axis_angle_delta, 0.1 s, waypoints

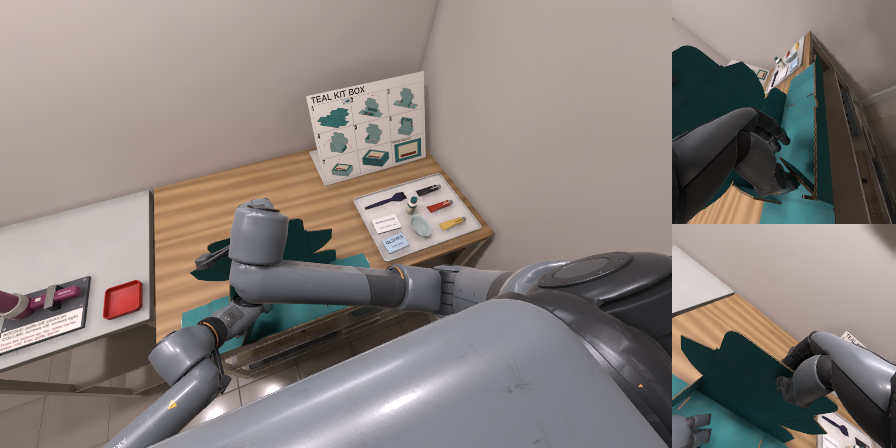R 452 18 1105, 7 1 -100, 100 -1 7, 0, tips 19 46 120, 25 59 124, 6 60 124, -14 60 122. L 357 96 909, 22 -5 -98, -47 87 -15, 43, tips 16 -17 124, 26 -76 125, 6 -76 125, -15 -76 121. Base. Camera 115 -26 1612, 51 -20 -84, -36 -93 0

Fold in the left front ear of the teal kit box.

right position: -0.1 0.1 -0.5; rotation: -0.25 0.96 0.11 1.1; thumb: 0.4 1.7 -0.9; index: -0.1 -1.6 -0.7; middle: 0.0 -0.5 -0.2; ring: 0.0 -0.1 0.0
left position: -1.1 -1.3 -0.3; rotation: -0.12 -0.29 0.95 1.6; gripper: 4.1; thumb: 0.1 -0.2 0.0; index: 0.0 0.0 0.0; middle: 0.0 0.0 0.0; ring: 0.0 0.0 0.0
base: 0.0 0.0 0.0
